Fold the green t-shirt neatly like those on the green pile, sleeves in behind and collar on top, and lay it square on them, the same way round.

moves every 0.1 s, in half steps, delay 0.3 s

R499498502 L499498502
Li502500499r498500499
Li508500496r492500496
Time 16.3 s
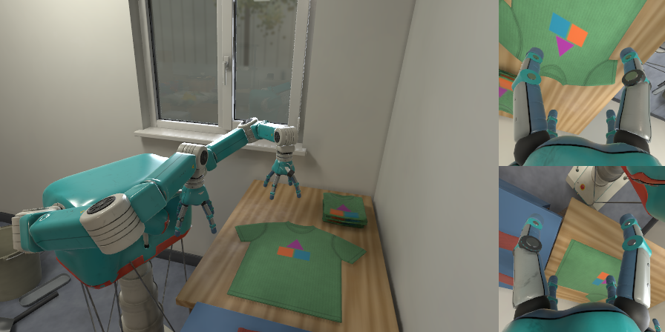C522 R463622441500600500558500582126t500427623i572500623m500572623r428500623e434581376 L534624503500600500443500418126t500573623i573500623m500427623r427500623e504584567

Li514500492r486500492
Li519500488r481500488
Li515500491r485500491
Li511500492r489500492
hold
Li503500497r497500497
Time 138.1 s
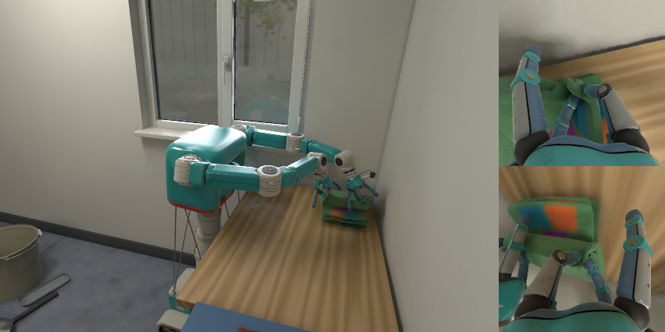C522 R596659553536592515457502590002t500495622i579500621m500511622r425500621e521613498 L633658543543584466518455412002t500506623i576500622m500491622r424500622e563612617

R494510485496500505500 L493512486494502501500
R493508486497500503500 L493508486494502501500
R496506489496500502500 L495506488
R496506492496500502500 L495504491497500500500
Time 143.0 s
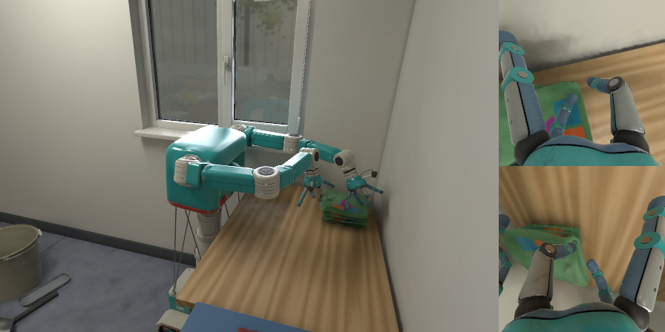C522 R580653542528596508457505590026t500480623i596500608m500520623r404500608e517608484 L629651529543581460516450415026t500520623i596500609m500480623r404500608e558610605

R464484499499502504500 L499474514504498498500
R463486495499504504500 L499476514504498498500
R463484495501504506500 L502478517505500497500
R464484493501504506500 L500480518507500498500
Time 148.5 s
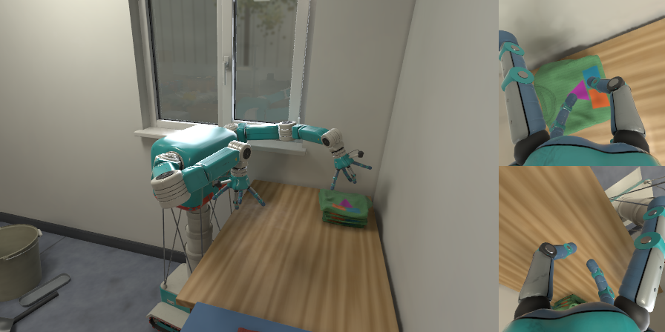C522 R492637496500600500523500597026t500480623i596500608m500520623r404500608e442596445 L617632543549585479505474404026t500520623i596500609m500480623r404500608e553597615

B501486428
B501483429
B502480435
B503478440
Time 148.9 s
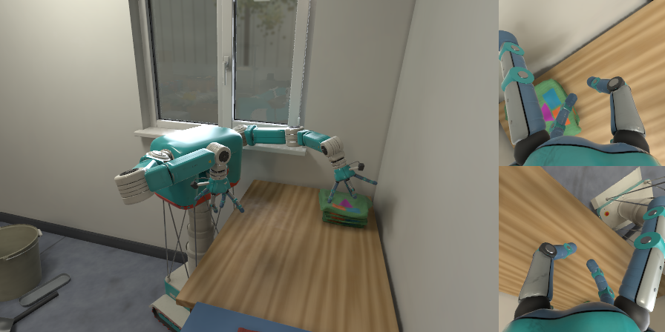C522 R470637488500600500546500589026t500480623i596500608m500520623r404500608e406596452 L603632503542585468481474405026t500520623i596500609m500480623r404500608e559597585

R500498497 B504475453
B504473464
L500496503 B503471478
B502470488
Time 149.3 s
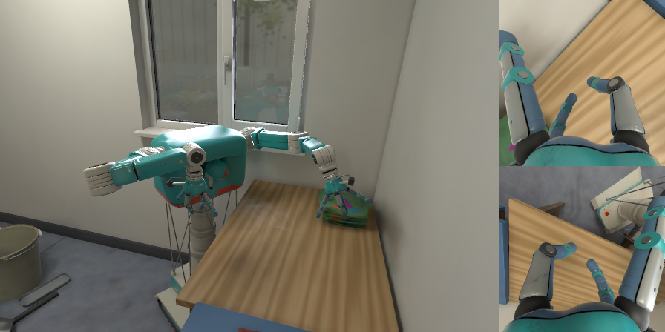C522 R453637485500600500562499579026t500480623i596500608m500520623r404500608e387596460 L586632475535585461464474411026t500520623i596500609m500480623r404500608e558597568

R501496506 L499494507
hold
L502498501500498500500
hold
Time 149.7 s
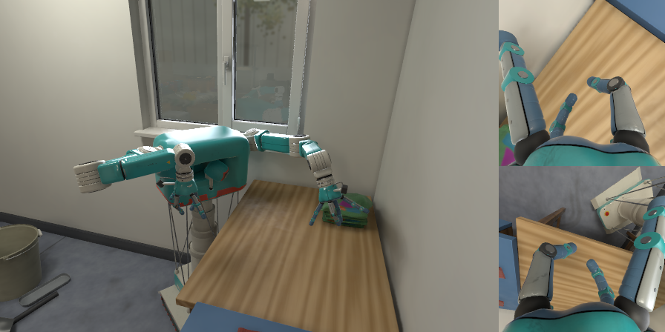C522 R446638484500600501568499573026t500480623i596500608m500520623r404500608e377596464 L578632464532585458457474414026t500520623i596500609m500480623r404500608e558597558

hold
hold
hold
hold
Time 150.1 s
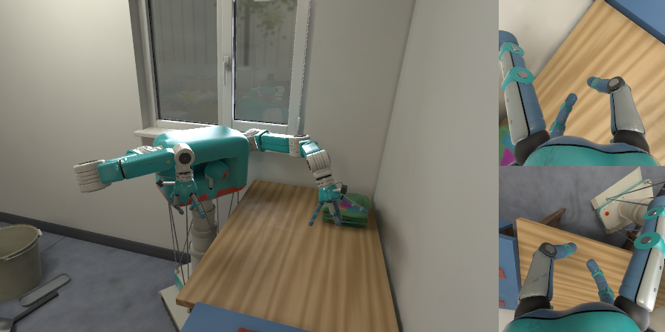C522 R446638484500600500568500573026t500480623i596500608m500520623r404500608e377596464 L578632463532585458457474414026t500520623i596500609m500480623r404500608e558597558

hold
hold
L505496509500496500500 B500500500
L509496518498492499500
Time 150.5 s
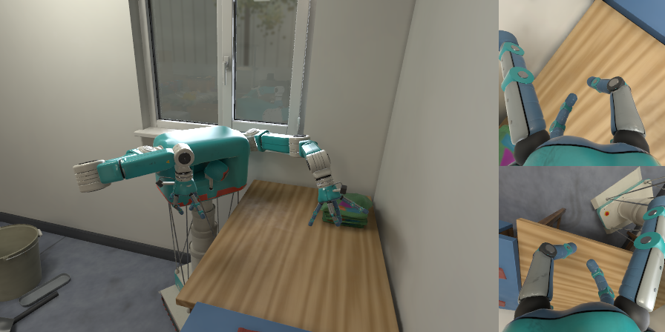C522 R446638484500600500568500573026t500480623i596500608m500520623r404500608e377596465 L578632463532585458457474414026t500520623i596500609m500480623r404500608e558597557

L509496520498492499500
L515496523498492499500
L515496523498490499500
L515494523498490499500
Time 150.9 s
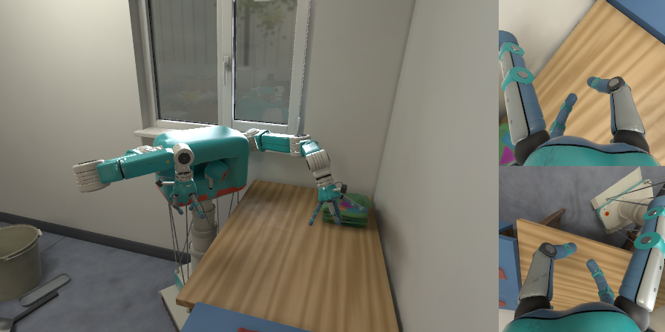C522 R446638484500600500569500573026t500480623i596500608m500520623r404500608e377596465 L578632464533585459459474413026t500520623i596500609m500480623r404500608e560597559

L515494526498490499500
L515494526498488499500
L517494527498488499500
L519494531498488499500
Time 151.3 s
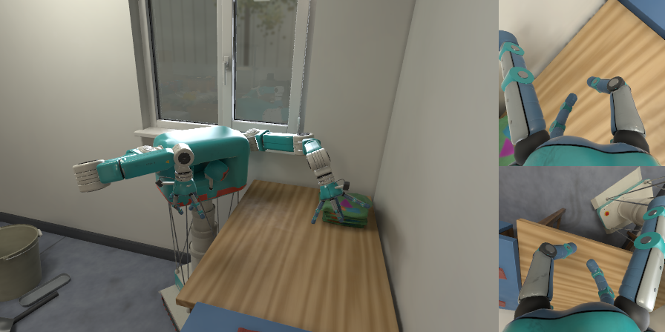C522 R446638484500600500568499573026t500480623i596500608m500520623r404500608e377596465 L582632470538584460466473410026t500520623i596500609m500480623r404500608e565596564

L519496534497486497500
L522496536497484497500
L523496538498484499500
L525494539498484499500
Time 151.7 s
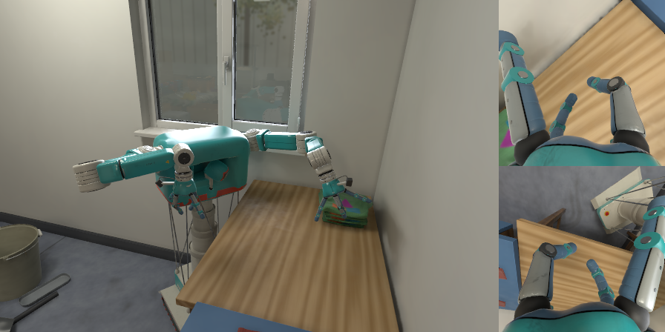C522 R446638484500600500568499573026t500480623i596500608m500520623r404500608e377596465 L586631475541583463473472408026t500520623i596500609m500480623r404500608e568595567

L528494541498482496500
L528494544498480496500
L529494547497480497500
L532496550497478497500
